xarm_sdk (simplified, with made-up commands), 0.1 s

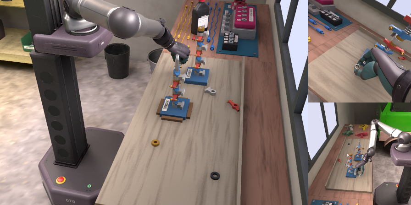R 444 181 72, -6 29 -96, 98 22 0, 7, tips 16 31 124, 15 61 125, 6 45 63, -10 41 56, -22 42 51. Base. Camera 663 -1207 864, -19 78 -59, 97 24 0
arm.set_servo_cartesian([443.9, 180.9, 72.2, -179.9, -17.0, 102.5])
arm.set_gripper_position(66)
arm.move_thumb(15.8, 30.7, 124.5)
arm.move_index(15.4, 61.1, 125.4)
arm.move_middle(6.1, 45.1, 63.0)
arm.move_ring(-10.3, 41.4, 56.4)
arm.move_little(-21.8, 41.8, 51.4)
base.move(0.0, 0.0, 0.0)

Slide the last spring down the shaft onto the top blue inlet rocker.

arm.set_servo_cartesian([443.0, 140.5, 108.7, -179.9, -17.0, 107.5])
arm.set_gripper_position(0)
arm.move_thumb(17.1, 41.7, 121.5)
arm.move_index(17.0, 50.4, 122.2)
arm.move_middle(6.1, 45.3, 62.8)
arm.move_ring(-10.3, 43.4, 55.4)
arm.move_little(-21.3, 41.2, 51.5)
